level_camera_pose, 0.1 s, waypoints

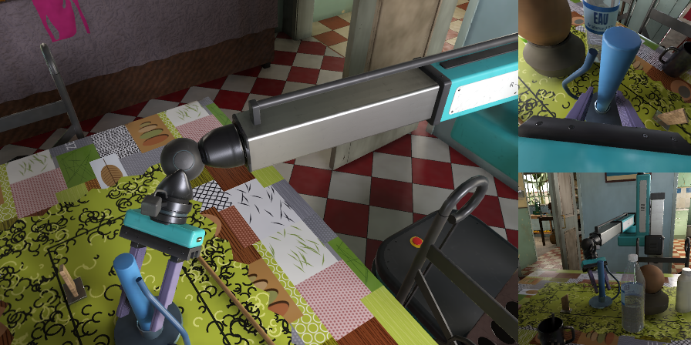R -203 648 333, -27 70 -66, -92 0 38, 54. Camera 731, -1 69 72, 100 1 0
R449662333473570434408500538054

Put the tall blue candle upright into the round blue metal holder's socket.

R452654340473570434408500538054
